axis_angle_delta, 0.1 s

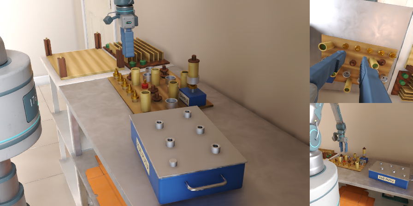R 478 250 185, 0 1 -100, -17 98 1, 42. Base. Camera 456 -1042 572, 9 90 -43, 99 -10 -1

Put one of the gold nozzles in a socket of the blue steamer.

position: 0.0 0.1 -1.6
base: 0.0 0.0 0.0
